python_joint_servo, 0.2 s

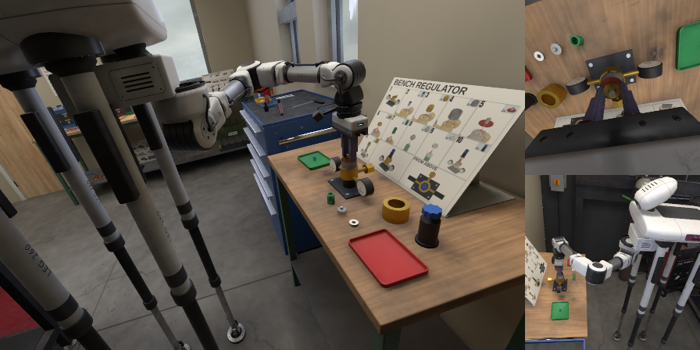R joints -56 101 88 119 -100 -86 -62, 661 -29 961, 0 0 -100, 1 100 0, 28. Torso joints 652. Base. Camera 309 -633 1282, 12 88 -46, 96 -22 -17
arm.servo_j([-0.981, 1.761, 1.538, 2.081, -1.751, -1.510, -1.085])
arm.gripper.move(0.028)
torso.move(0.652)
base.move(0.000, 0.000, 0.000)

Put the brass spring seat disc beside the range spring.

arm.servo_j([-0.982, 1.761, 1.538, 2.084, -1.751, -1.509, -1.088])
arm.gripper.move(0.000)
